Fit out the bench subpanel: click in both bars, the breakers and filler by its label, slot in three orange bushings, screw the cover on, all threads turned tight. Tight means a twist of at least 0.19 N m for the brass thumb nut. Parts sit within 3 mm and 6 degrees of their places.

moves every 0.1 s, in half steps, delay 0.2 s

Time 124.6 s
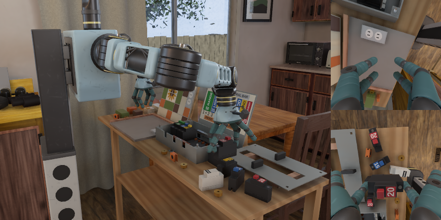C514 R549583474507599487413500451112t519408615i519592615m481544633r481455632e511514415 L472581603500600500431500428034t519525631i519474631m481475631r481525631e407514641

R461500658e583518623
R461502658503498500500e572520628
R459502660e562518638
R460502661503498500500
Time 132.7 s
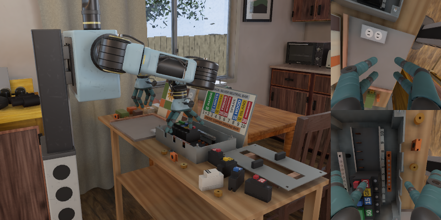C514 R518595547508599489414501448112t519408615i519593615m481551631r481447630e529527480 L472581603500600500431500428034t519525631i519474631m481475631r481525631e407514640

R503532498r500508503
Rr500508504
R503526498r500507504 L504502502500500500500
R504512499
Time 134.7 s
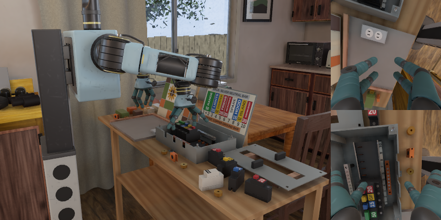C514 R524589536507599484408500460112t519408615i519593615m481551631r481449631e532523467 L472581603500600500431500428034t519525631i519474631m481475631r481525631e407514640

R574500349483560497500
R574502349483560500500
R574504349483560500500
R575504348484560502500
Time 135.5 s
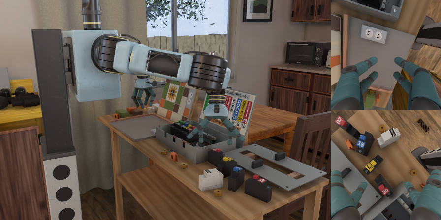C514 R547589489491595469403499524112t519408615i519593615m481551631r481449631e526519435 L472581603500600500431500428034t519525631i519474631m481475631r481525631e406514640

R574504349485560506500e482492468
R572508353487556507500e489496481
R567512363489552505500e500498497
R552518391491538504500
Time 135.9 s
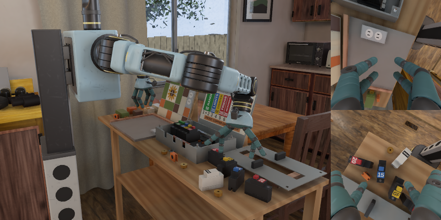C514 R559590465477591467416499555112t519408615i519593615m481551631r481449631e522518428 L472581603500600500431500428034t519525631i519474631m481475631r481525631e407514640

R535522426
R520518459496510501500
hold
R501504494
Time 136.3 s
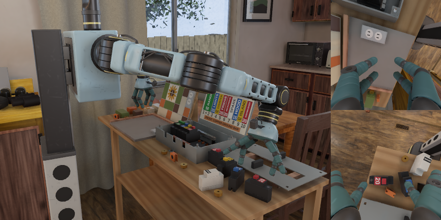C514 R567592449468589469429499570112t519408615i519593615m481551631r481449631e522519429 L472581603500600500431500428034t519525631i519474631m481475631r481525631e407514640

hold
hold
hold
hold
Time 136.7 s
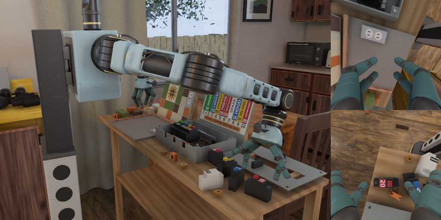C514 R568594447467589468430500571112t519408615i519593615m481551631r481449631e523519429 L472581603500600500431500428034t519525631i519474631m481475631r481525631e407514640

hold
R497498502
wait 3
R498512501
R498528501500500497500
R498552501
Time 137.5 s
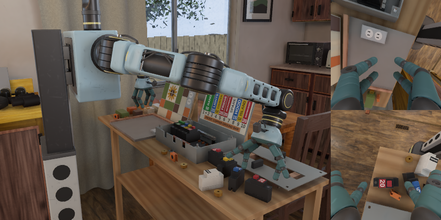C514 R568593448467589468430500571112t519408615i519593615m481551631r481449631e523519429 L472581603500600500431500428034t519525631i519474631m481475631r481525631e407514640

R498566501
R497568500
R498556501
R497534500
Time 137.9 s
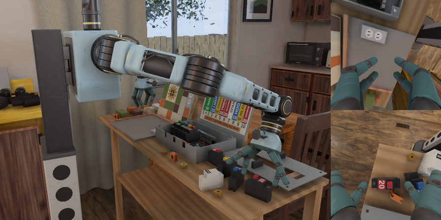C514 R568602448468589468430500571112t519408615i519593615m481551631r481449631e524523432 L472581603500600500431500428034t519525631i519474631m481475631r481525631e407514640

R497516500
hold
R497500500500500500500
hold
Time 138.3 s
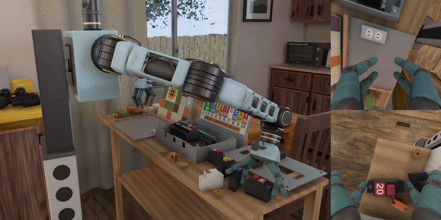C514 R568607448468589468430500571112t519408615i519593615m481551631r481449631e524525434 L472581603500600500431500428034t519525631i519474631m481475631r481525631e407514640

hold
Rm500492500r500508500
Rm500480501r500520501
Rm500483502r500516502
Rm500481499r500502500
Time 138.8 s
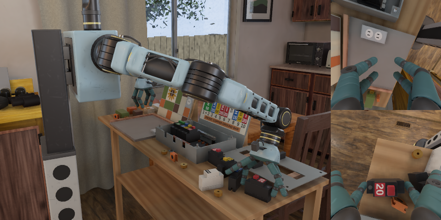C514 R568608448468589468430500571112t519408615i519593615m481545632r481454631e524525434 L472581603500600500431500428034t519525631i519474631m481475631r481525631e407514640

Rm500481499r500518499
Rr500521499
Rm500486499r500524499
hold
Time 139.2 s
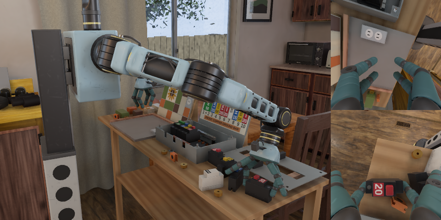C514 R568608448468589468430500571112t519408615i519593615m481541632r481453632e524525434 L472581603500600500431500428034t519525631i519474631m481475631r481525631e407514640

Rm500484499r500521499
Rm500482499
Rr500519499
hold
hold
